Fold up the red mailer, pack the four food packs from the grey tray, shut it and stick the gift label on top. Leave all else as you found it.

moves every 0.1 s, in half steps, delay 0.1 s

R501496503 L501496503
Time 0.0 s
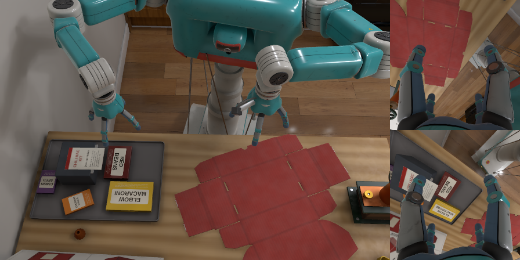C559 R442721388500600500597500476126t500427623i572500623m500572623r428500623e409678451 L545702377500600500403500524126t500573623i573500623m500427623r427500623e614659397

B495500502
B482500506
B468500512
R503492511 B457500515
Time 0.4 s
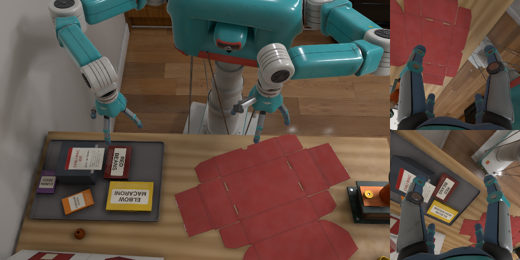C559 R445721394500600501598500478126t500427623i572500623m500572623r428500623e411678457 L548702385501600501403500523126t500573623i573500623m500427623r427500623e617659406

B452500518
B455500519
B465501517
L499500497 B480502513
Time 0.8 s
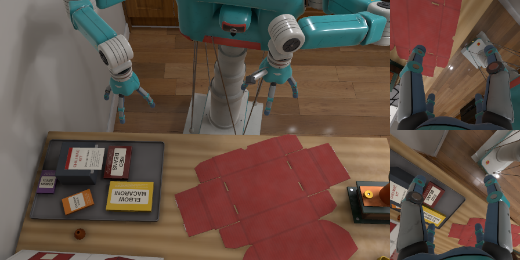C559 R452720410500600500598500481126t500427623i572500623m500572623r428500623e416678471 L556701404500600500402500520126t500573623i573500623m500427623r427500623e623659427

B493502514
B502502522
L501500498 B506502534
R503496499 L503496502 B509504544
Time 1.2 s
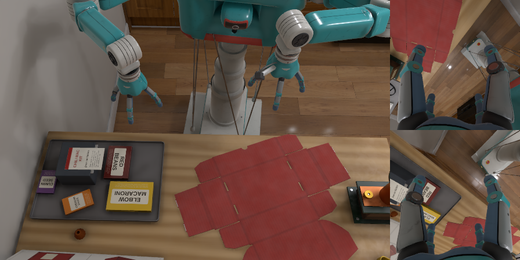C559 R460721404500600500599500489126t500427623i572500623m500572623r428500623e420679462 L564702406500600500401500512126t500573623i573500623m500427623r427500623e630659433

R503496499 B512506551
B513507554
L501500498 B513509553
B513512548
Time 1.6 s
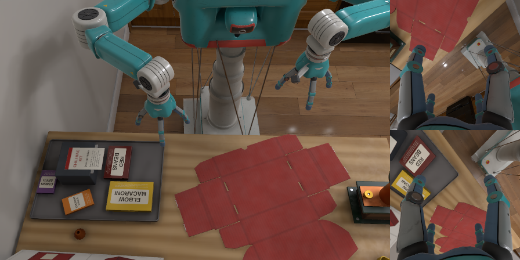C559 R483721384500600500600500509126t500427623i572500623m500572623r428500623e432678433 L585702407500600501400500492126t500573623i573500623m500427623r427500623e644659447

B511514538
B508516524
B506518513
R496494507 L496494507 B504519503
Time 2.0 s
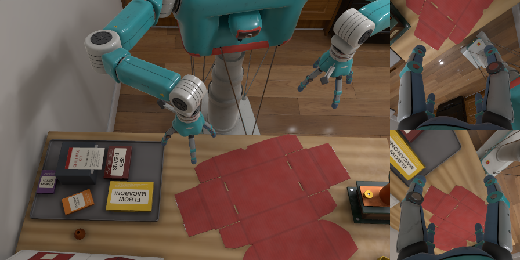C559 R498721374499600500598500520126t500427623i572500623m500572623r428500623e441678417 L596702408500600501402500481126t500573623i573500623m500427623r427500623e650659455

R499496506 B509519488
B522519473
R499500497 L501500494 B534518447
B540516425
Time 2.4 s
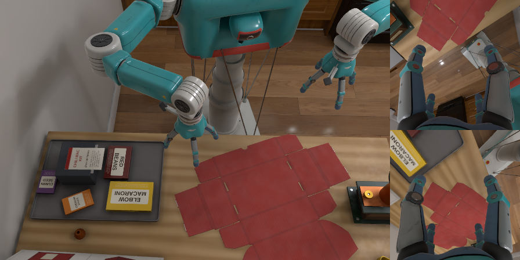C559 R493721367499600500599501515126t500427623i572500623m500572623r428500623e440678412 L593702395500600501401500486126t500573623i573500623m500427623r427500623e650659444

L494498499 B542514418
R497494505 B538512425
B528510440
B516508457
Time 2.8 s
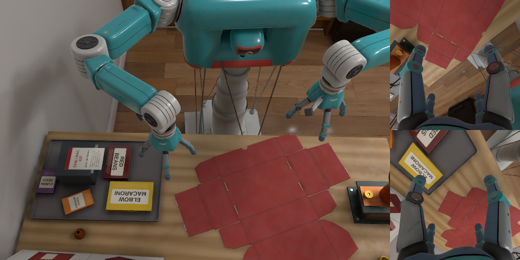C559 R478721362500600501600500502126t500427623i572500623m500572623r428500623e430678415 L581702377500600501400500499126t500573623i573500623m500427623r427500623e642659414

R501494507
hold
R506496501 L505498503
hold
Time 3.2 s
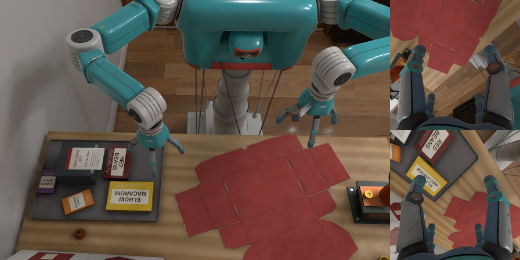C559 R474721364500600500600500498126t500427623i572500623m500572623r428500623e428678418 L577702375500600500400500503126t500573623i573500623m500427623r427500623e640659409

hold
hold
hold
R500498500
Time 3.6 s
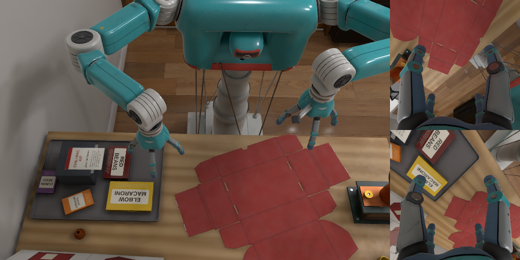C559 R474721364500600500600500498126t500427623i572500623m500572623r428500623e428678418 L577702375500600500400500503126t500573623i573500623m500427623r427500623e640659409

hold
L499498502500498500500t500497500i496500500m500503500r504500500 B500500500
L504504497499488497500t500488500i488500500m500512500r512500500
R501496503 L507514492497476496500t500488500i488500500m500512500r512500500
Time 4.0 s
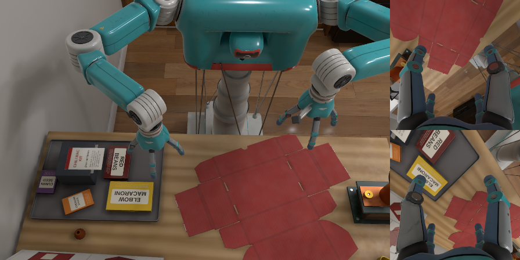C559 R473721364500600500600500498126t500427623i572500623m500572623r428500623e428678418 L577702374501600500400501499123t500568624i568500624m500432624r432500624e640659408

L510522487494468494500t500490500i489500500m500511500r511500500
L513526484495462493500t500493500i489500500m500511500r511500500
L513528484493456492500t500495500i489500500m500511500r511500500
L512530482490452492500t500495500i489500500m500511500r511500500
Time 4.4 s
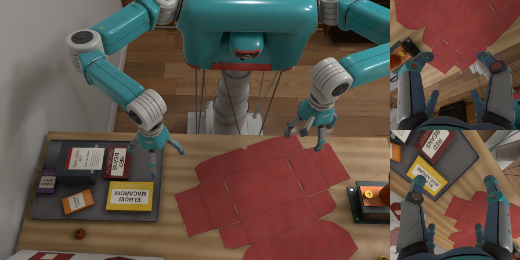C559 R473721364500600500600500498126t500427623i572500623m500572623r428500623e428678418 L580709371507600497405506471097t500556624i554500624m500446624r446500624e639661408

L513534480490448492500t500494500i489500500m500511500r511500500
L517536477489444491500t500493500i489500500m500511500r511500500
L518540476486440492500t500492500i488500500m500512500r512500500
L518542476483438493500t500491500i488500500m500512500r512500500
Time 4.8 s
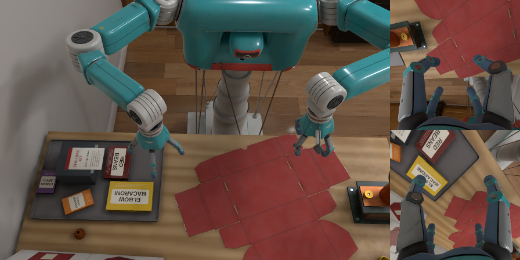C559 R473721364500600500600500498126t500427623i572500623m500572623r428500623e428678418 L584719365516598493430506429074t500547624i539500624m500460624r461500624e638663406

L520546472481434494500t500491500i488500500m500512500r512500500
L519548470479428493500t500491500i487500500m500513500r513500500
L522552469476424494500t500488500i487500500m500513500r513500500
L523554467471422495500t500487499i487500499m500513499r513500499e481516489
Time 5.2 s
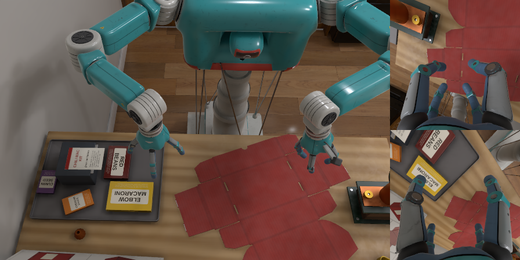C559 R473721364500600500600500498126t500427623i572500623m500572623r428500623e428678418 L588729358525596489471496404051t500537624i527500624m500473624r473500624e635667404

L524556465466418495500t500487499i486500499m500514499r514500499
L525558464461416496500t500487500i487500500m500513500r513500500
L527566460455412498500t500488500i495500500m500505500r505500500
L529566461454412500500t500488500i494500500m500506500r506500500
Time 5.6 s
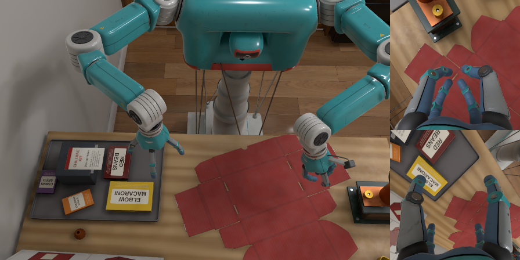C559 R473721364500600500600500498126t500427623i572500623m500572623r428500623e428679418 L594743349538591482533468411021t500521623i513500624m500486624r487500624e630673401

L518540476469444501500t500493499i496500498m500504498r504500498
L507512492488480500500t500492496i484500492m500516492r516500492
Lt500495500i499500500m500502500r501500500
L499496502498500499500t500494497i491500495m500509495r509500495
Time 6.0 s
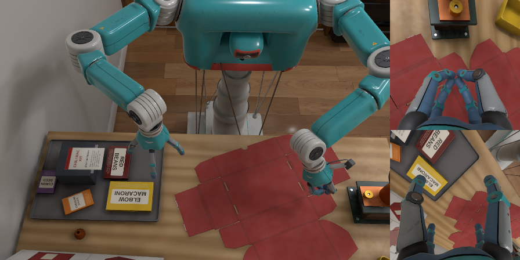C559 R473721364500600500600500498126t500427623i572500623m500572623r428500623e428679418 L597748346543588480553457427006t500511621i507500621m500492622r493500621e627677400

L499496502t500502502i503500502m500498502r497500502
Lt500499499i496500498m500504498r503500498
Lt500499500i498500499m500503499r502500499
Lt500500501i499500500m500502499r501500500
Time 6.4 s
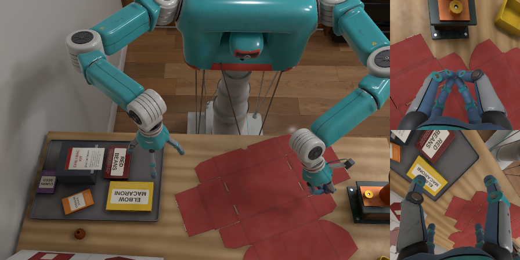C559 R473721364500600500600500498126t500427623i572500623m500572623r428500623e428679418 L596748346543588479553457427005t500510622i507500622m500492622r493500621e627677400

L501496503t500495498i492500496m500510495r509500496
L501494503t500489494i484500490m500517489r516500490
Lt500500501i503500501m500498501r497500501
hold
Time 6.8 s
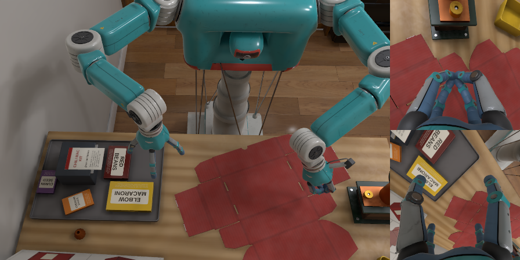C559 R473721364500600500600500498126t500427623i572500623m500572623r428500623e428679418 L596748346543588479553457427003t500509622i506500621m500492622r494500621e627676400

Li504500502r496500502
hold
hold
R501498498497502501500
R502500492495502502500
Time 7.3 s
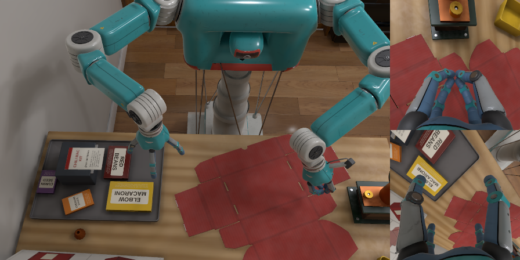C559 R473721364500600500600500497126t500427623i572500623m500572623r428500623e428679418 L596748346543588479553457427006t500510623i510500623m500490623r490500623e627676400

R502504485491504500500
R504506477487506499500
R504508468483508502500
R506508460479510500500
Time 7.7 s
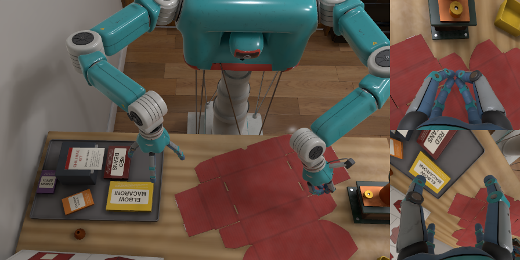C559 R474722359499600492600500494126t500427623i572500623m500572623r428500623e429680418 L596748346543588479553457427006t500510623i510500623m500490623r490500623e627676400

R507508454475512500500
R509508448470512500500
R510508441468512500500
R513504436464510498500
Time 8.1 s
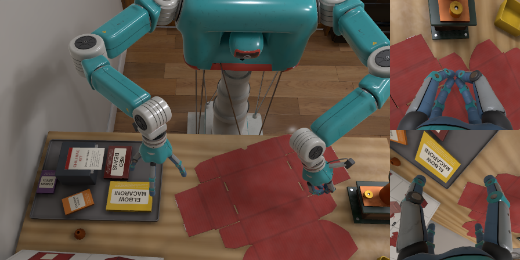C559 R476725347497596473599498485126t500427623i572500623m500572623r428500623e431682416 L596748346543588479553457427006t500510623i510500623m500490623r490500623e627676400

R516500431461510496500e511524488
R518496430457508494500e513528489 Le500500500
R523492430456506494500e512524491
R532484431454502493500e515526490
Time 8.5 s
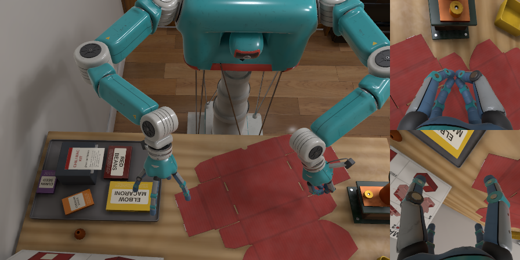C559 R479725330497584446597490479126t500427623i572500623m500572623r428500623e434687413 L597748346543588479553457427006t500510623i510500623m500490623r490500623e627676400

R537482434452498492500e518530487
R544472438451494489500
R551466446450490488500
R557466456449484490500 L500498504
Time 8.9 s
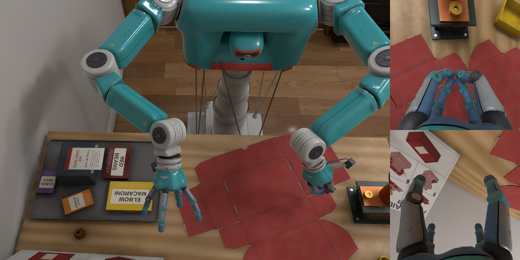C559 R488720315504559419596477488126t500427623i572500623m500572623r428500623e438693411 L596748346543588479553457427006t500510623i510500623m500490623r490500623e627676400

R563460464450480491500e515526494
R568456476453474494500e515518494
R572454490454470497500e514524496
R574454502456466501500e514524496
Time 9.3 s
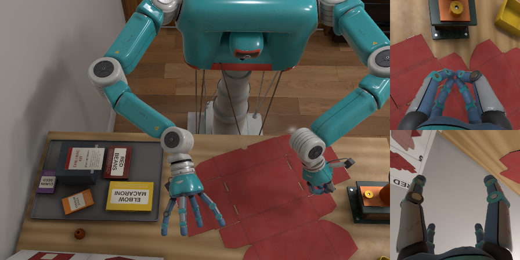C559 R503711307522525406595471514126t500427623i572500623m500572623r428500623e442699409 L596748346543588479553457427006t500510623i510500623m500490623r490500623e628676400

R574456511458464506500e513522498
R575460521458462513500e514518496
R570468530462460520500e511516497
R567478535466460524500e511512497
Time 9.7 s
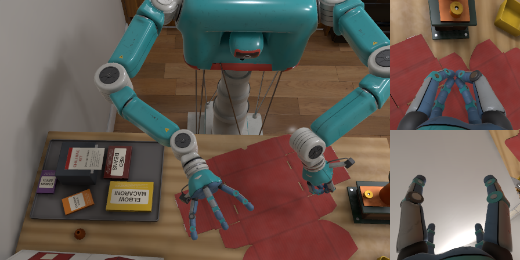C559 R520702310548499412587487547126t500427623i572500623m500572623r428500623e444702409 L596748346543588479553457427006t500510623i510500623m500490623r490500623e628677400

R563488540467462530500e511510497
R556500543470464534500e508508498
R550514542472466537500
R544528540477470542500
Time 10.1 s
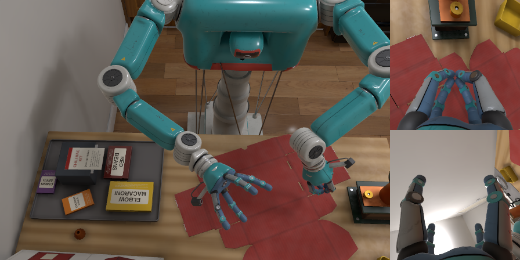C559 R534701319572495430569520569126t500427623i572500623m500572623r428500623e446704408 L596748346543588479553457427006t500510623i510500623m500490623r490500623e627676400

R535540536480472544500e508506498
R525548530484476546500e507510499
R512558523487482548500e507510499
R503560515486484550500e508506498
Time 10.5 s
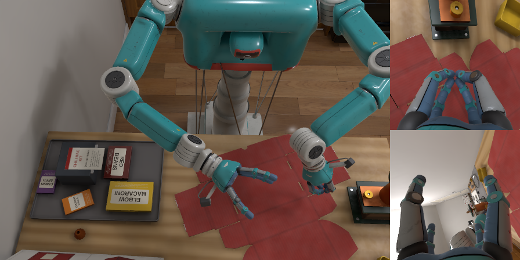C559 R542713327583516447539552576126t500427623i572500623m500572623r428500623e448705408 L596748346543588479553457427006t500510623i510500623m500490623r490500623e627676400

R492562510489488549500e509504496
R485560503492494548500e504502500
R475556495492498548500e508504498
R468552491493500546500e504502500
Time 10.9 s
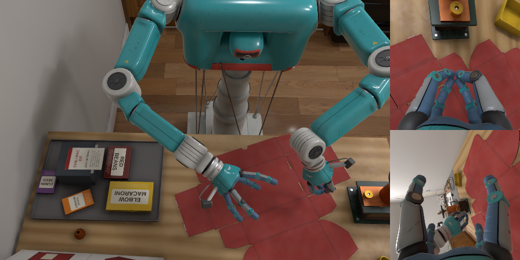C559 R539728327575542449512567573126t500427623i572500623m500572623r428500623e449706407 L596748346543588479553457427006t500510623i510500623m500490623r490500623e627676400

R463546488492504543500e505502498
R459540487491506541500e505504498
R459534484493508537500e505504498
R457526483494510536500e505502498
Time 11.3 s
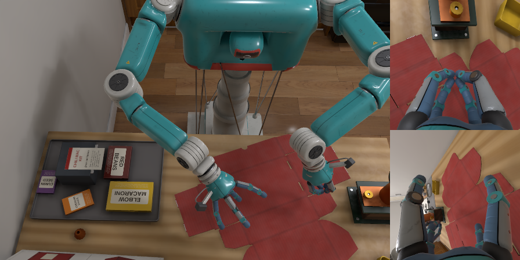C559 R529739324557560444493572570126t500427623i572500623m500572623r428500623e450706407 L596748346543588479553457427006t500510623i510500623m500490623r490500623e627677400

R459518484493510533500e505502498
R460512485493510528500e504502500
R462510486494510524500e505504498
R467506486493510521500e503502499
